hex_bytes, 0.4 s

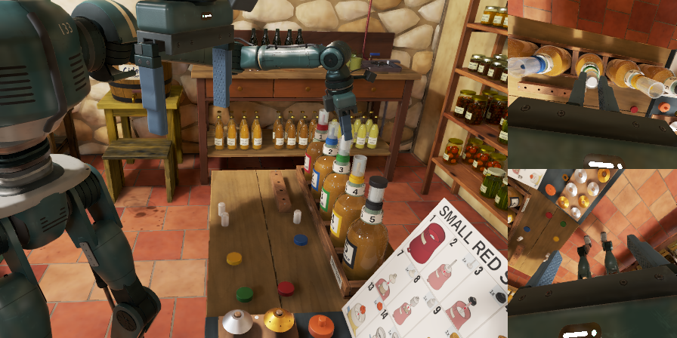R -70 147 447, 0 100 0, -51 0 -86, 110. L 257 371 955, 26 96 2, 4 1 -100, 21. Base. Camera 655, 1 45 89, 100 -3 0

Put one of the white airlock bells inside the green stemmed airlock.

8008008008008008000007FE800805800800800B3F800800800
